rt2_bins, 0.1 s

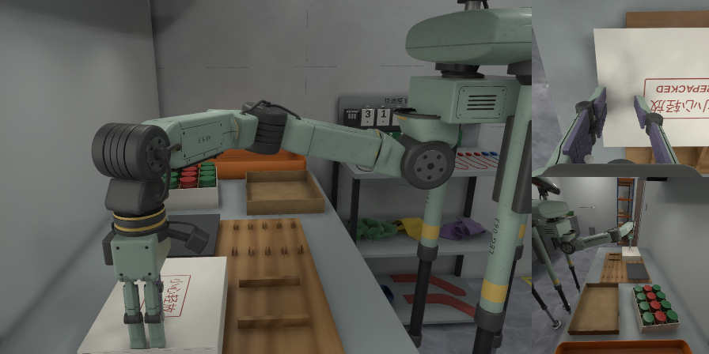R 747 339 88, 0 0 -100, -2 -100 0, 40. Base. Camera 610 796 440, -5 -95 -30, -100 6 -1

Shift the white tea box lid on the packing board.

0 125 124 128 128 128 128 170 128 128 128
